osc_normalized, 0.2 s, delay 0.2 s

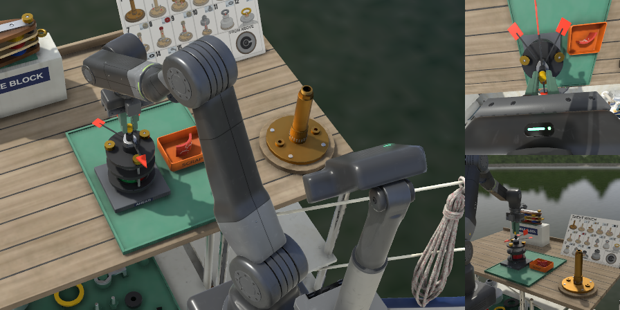R 577 87 226, 0 0 -100, -1 -100 0, 15. Base. Camera -601 515 1580, 56 -34 -76, -46 -89 6

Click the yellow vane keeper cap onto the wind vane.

[-0.002, 0.000, -0.059, 0.000, 0.000, 0.000, 0.99, 0.000, 0.000, 0.000]
